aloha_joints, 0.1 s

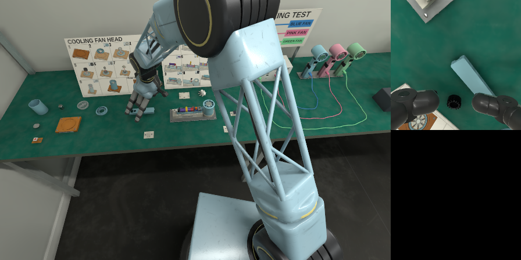R joints -42 38 5 98 -7 30 -106, 596 551 106, 19 19 -96, -91 41 -10, 36, tips 0 -31 158, 30 125 157, 0 28 160, -30 123 159. Torso joints 458. Camera 9 216 796, 54 10 -83, 18 -98 0
[-0.732, 0.655, 0.093, 1.703, -0.115, 0.515, -1.843, 0.24, 0.000, -0.031, 0.158, 0.030, 0.125, 0.157, 0.000, 0.028, 0.160, -0.030, 0.123, 0.159, 0.458]

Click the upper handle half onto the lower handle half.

[-0.714, 0.703, 0.145, 1.621, -0.163, 0.616, -1.965, 0.24, 0.000, -0.031, 0.158, 0.030, 0.124, 0.157, 0.000, 0.028, 0.160, -0.030, 0.125, 0.157, 0.458]
